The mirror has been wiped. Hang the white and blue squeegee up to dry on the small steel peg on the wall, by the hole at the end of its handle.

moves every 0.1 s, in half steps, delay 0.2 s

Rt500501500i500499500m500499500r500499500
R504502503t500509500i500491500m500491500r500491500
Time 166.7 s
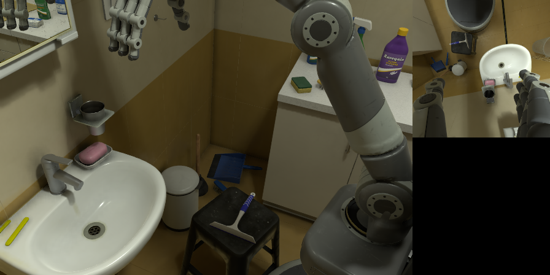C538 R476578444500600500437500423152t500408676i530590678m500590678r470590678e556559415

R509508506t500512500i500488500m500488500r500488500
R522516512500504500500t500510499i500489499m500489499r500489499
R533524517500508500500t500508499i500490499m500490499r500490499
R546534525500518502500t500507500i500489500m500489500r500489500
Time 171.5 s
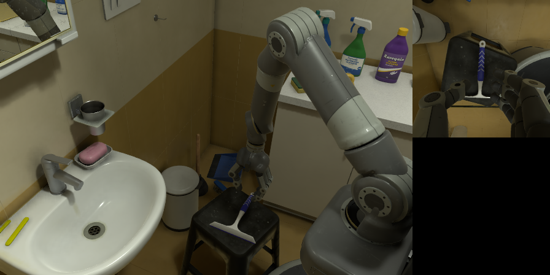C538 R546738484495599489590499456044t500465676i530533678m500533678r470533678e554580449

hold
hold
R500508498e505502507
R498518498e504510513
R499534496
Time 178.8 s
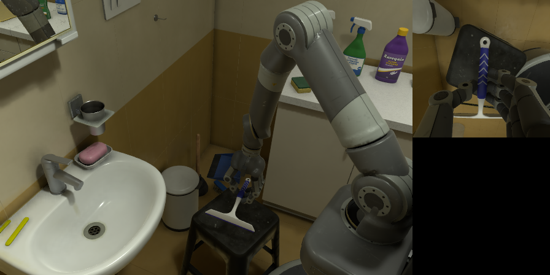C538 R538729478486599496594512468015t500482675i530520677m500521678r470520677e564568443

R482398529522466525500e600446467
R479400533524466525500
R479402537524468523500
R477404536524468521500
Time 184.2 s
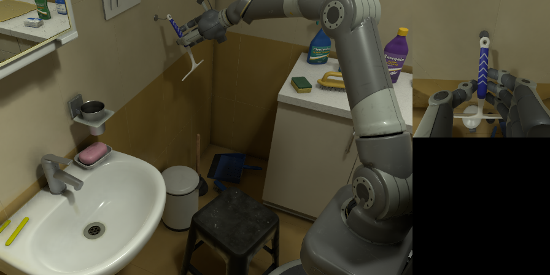C538 R486632565424554536543499590015t500482675i530520677m500520678r470520677e584570456

R486510507501500506500
R487514506504500509500
R487512506507500514500t500518492i500488496m500487495r500488496
R487512506509500516500
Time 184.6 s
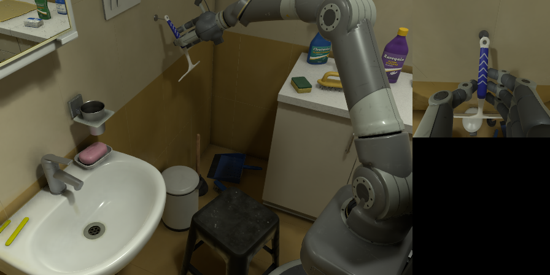C538 R482635567422552536543500591015t500482675i530519677m500520678r470520677e584573459

R486512507507500516500
R484512507507498518500
R484510507509500518500
R486510507509500516500
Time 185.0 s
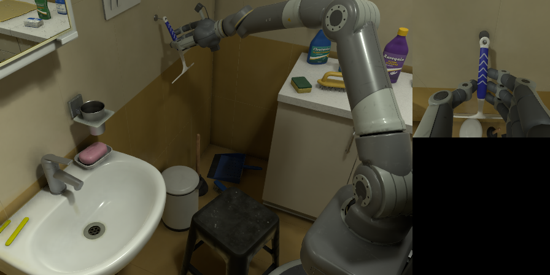C538 R479637568417540539542500591015t500482675i530519677m500520677r470519677e591578465

R485508505507500516500
R482508507507500518500
R482506509507500518500
R482506509507500516500
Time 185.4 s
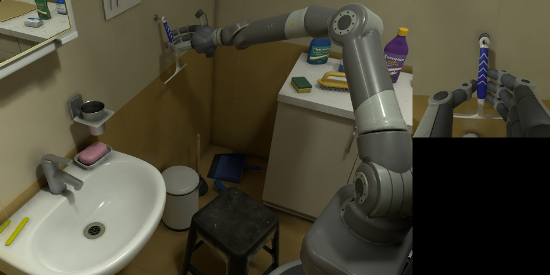C538 R475639570413527541542500591015t500482675i530519677m500520677r470519677e598587473

R484506507509500516500e528562536
R486504507507500516500e522562533
R486504507506500513500
R489502504506500511500
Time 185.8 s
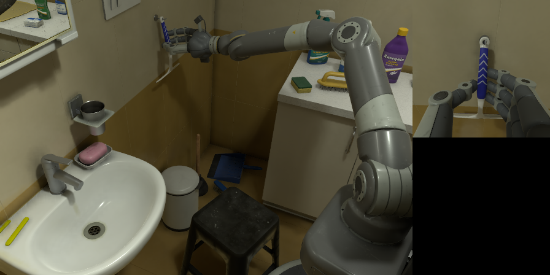C538 R472640572411514542543500590015t500482675i530519677m500520677r470519677e604600480

R493502503
hold
hold
hold
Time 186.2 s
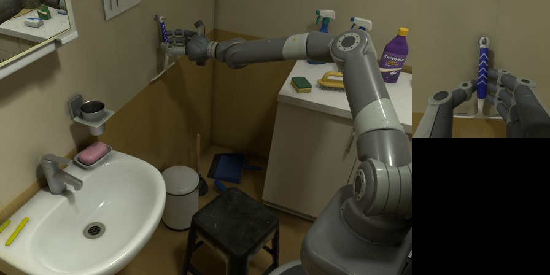C538 R470640573410507543543500590015t500482675i530519677m500520677r470519677e604605483

R500500500
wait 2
Rt500509497i500494498m500494498r500494498
Rt500501500i500499500m500499500r500499500
Rt500499500i500502500m500502500r500502500
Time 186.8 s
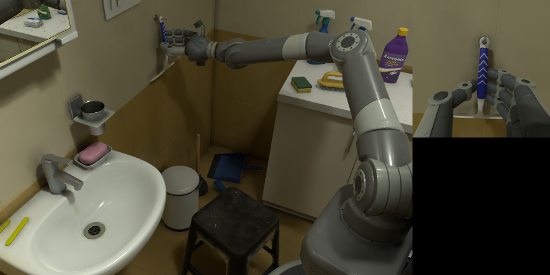C538 R470640573410507543543500590015t500481675i530519677m500520677r470519677e604605483

Rt500498499i500503500m500503500r500503500
Rt500497499i500504500m500504500r500504500
Rt500491500i500508500m500508500r500508500
Rt500484500i500514500m500514500r500514500
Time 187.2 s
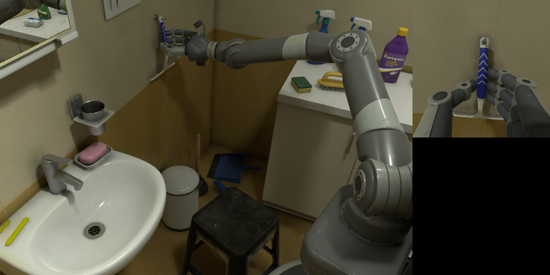C538 R470640573410507543543500590021t500479676i530521677m500523678r470522678e604605483

Rm500510500
Rm500506500
hold
Rt500498500
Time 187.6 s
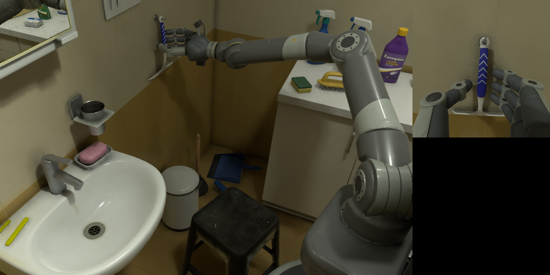C538 R470640573410507543543500590046t500465676i530534678m500535678r470534678e604605483

hold
R502500498
R507500495
R516498493
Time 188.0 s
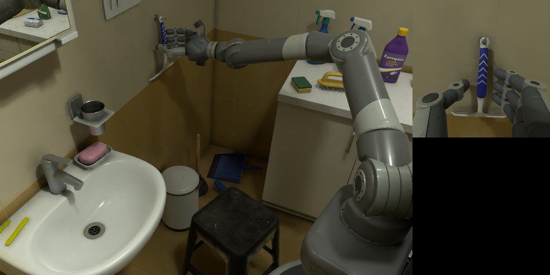C538 R470640573410507543543500590050t500462675i530536678m500535678r470536678e604605483

R525496489
R536496483
R547494477
R556494474
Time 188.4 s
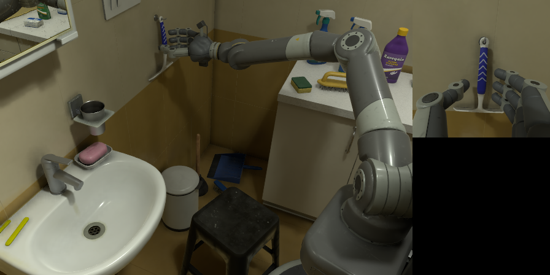C538 R474640571410507543543500590050t500462675i530536678m500535678r470536678e610603481

R563494470e561478481
R565496468500498500500
R561494471
R550496475
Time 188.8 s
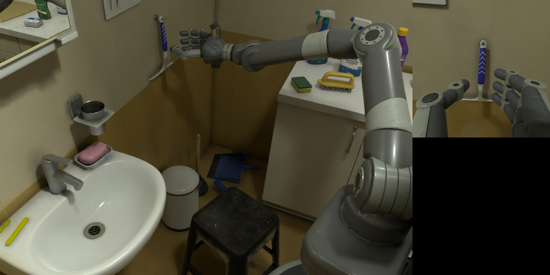C538 R487639565410507543543500590050t500462675i530536678m500535678r470536678e623597477

R538496481
R527498487
R518498491
R509500494
